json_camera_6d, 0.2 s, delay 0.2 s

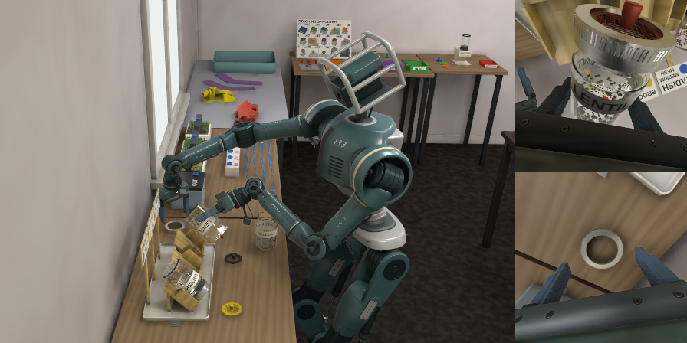R -312 163 2219, -1 90 44, -73 30 -62, 96. L -190 158 1990, -88 48 -5, 2 -8 -100, 76. Base. Camera 1193, 2 -90 -44
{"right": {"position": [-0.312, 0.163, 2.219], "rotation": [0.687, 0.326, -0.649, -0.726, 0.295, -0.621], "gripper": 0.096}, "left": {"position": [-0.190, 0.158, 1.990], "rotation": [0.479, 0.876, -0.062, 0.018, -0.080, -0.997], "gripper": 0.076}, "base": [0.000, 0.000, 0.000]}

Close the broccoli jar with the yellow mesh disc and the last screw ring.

{"right": {"position": [-0.313, 0.175, 2.227], "rotation": [0.770, 0.296, -0.565, -0.637, 0.330, -0.696], "gripper": 0.096}, "left": {"position": [-0.210, 0.170, 2.006], "rotation": [0.409, 0.840, 0.356, 0.136, 0.330, -0.934], "gripper": 0.066}, "base": [0.000, 0.000, 0.000]}
